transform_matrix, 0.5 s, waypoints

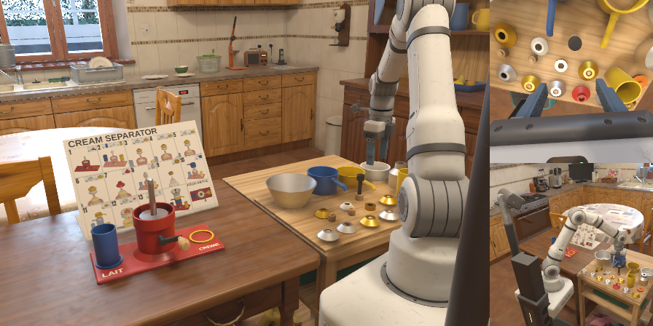R 428 -359 171, 0 1 -100, 14 -99 -1, 72. Base. Camera -256 676 582, 75 -57 -33, -61 -79 -3
matrix: 0.990 0.141 0.000 0.428 0.141 -0.990 0.009 -0.359 0.001 -0.009 -1.000 0.171; gripper: 0.072
base: 0.000 0.000 0.000

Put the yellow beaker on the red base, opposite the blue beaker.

matrix: 0.988 0.154 -0.001 0.393 0.154 -0.988 0.006 -0.480 0.000 -0.006 -1.000 0.137
